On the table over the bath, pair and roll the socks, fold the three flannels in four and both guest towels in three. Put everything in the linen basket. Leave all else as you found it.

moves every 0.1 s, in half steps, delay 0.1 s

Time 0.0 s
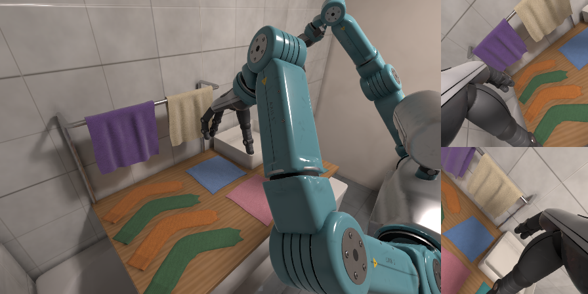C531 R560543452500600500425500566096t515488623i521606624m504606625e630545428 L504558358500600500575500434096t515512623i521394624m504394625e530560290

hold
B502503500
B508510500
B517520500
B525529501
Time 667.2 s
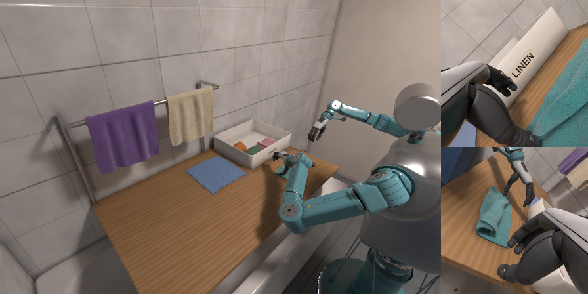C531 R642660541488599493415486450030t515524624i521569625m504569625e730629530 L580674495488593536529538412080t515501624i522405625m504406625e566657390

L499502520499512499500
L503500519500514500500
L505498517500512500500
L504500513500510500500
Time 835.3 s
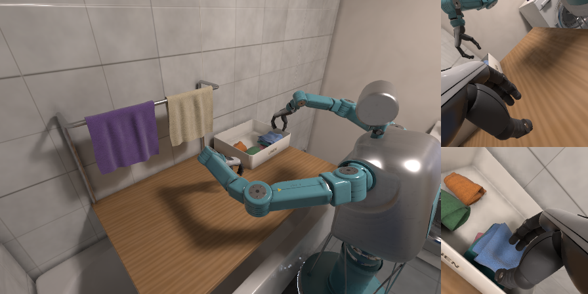C531 R587642547503600498427504568045t516517624i521577625m504576625e675609541 L516661455518597514424523439036t515479624i521428625m504428625e529627381

R491484465504490504500
R493490474503492503500
hold
R499498496
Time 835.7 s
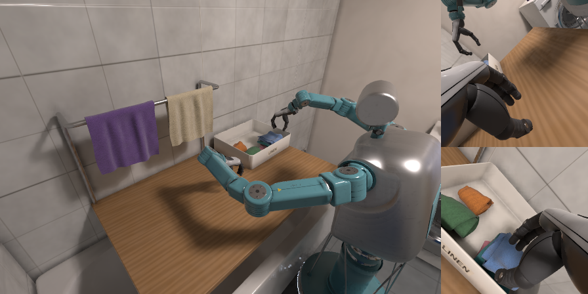C531 R585640542500600500423500563045t516517624i521577625m504576625e674609541 L516661455518597514424523439036t515479624i521428625m504428625e529627381

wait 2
L500498500
R500490500e499502499 L500490500e503506503
R501474499501500501500e496502493 L501476499e508504509
R501460499e494496487 L501462499501500501500e515494514
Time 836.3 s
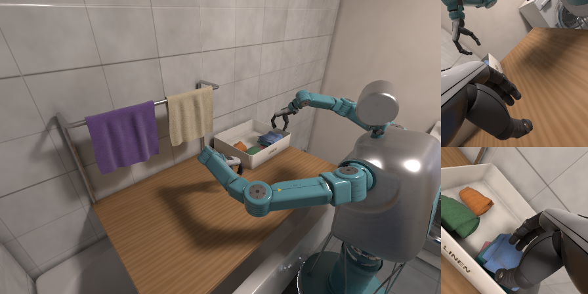C531 R585638542500600500423500563045t516517624i521577625m504576625e674609540 L516659455518597514424523439036t515479624i521428625m504428625e530627382

R501450499e492486483 L501450499e516480518
R501444499e490478482 L501444499e516472521
R500448500e492474483 L500448500e515468519
R500454500e492472483 L500452500e513466518
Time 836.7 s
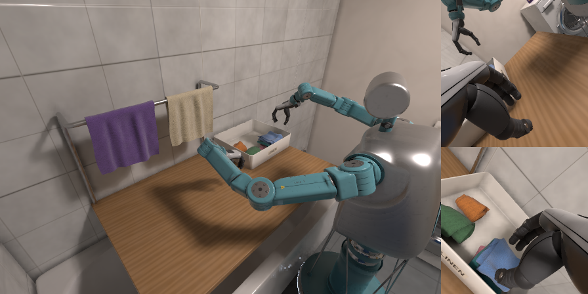C531 R585626542499600500423499563045t516517624i521577625m504576625e672604536 L516648455517597515424523439036t515479624i521428625m504428625e533622386

R500460500e495474483 L500458500e513464518
R500460500e495472483 L500458500e513462518
R500458500e495470483 L500458500e513460518
R499456501e492472483 L500456500e515458519
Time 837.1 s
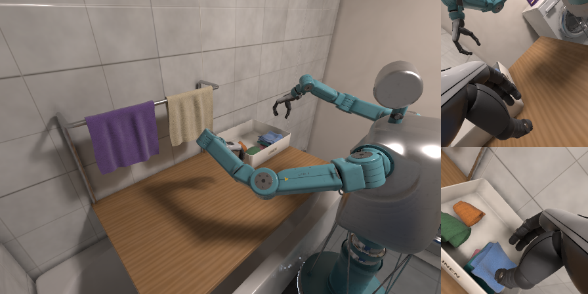C531 R585617542500600500423499563045t516517624i521577625m504576625e671598533 L516638455517597515424523439036t515479624i521428625m504428625e536613389

R499460501e491474481 L500460503e514460522
R499472501e494480481 L500470503499500499500e516462521
R499486501e491494484 L499484501e513476518
R499498501499500499500e492506491 L500496500e507494510
